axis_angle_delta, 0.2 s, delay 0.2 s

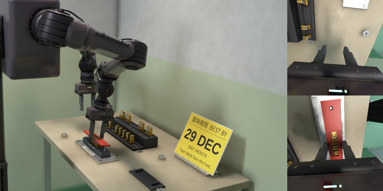R 343 57 920, -16 0 -99, -99 1 16, 39. L 404 306 973, 0 0 -100, -100 1 0, 46. Base. Camera -331 -1431 1513, 50 83 -24, 86 -51 5

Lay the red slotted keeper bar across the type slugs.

right position: -0.1 0.0 -0.4; rotation: -0.02 -1.00 0.00 8.2; gripper: 3.0
left position: 0.0 0.0 0.0
base: 0.0 0.0 0.0
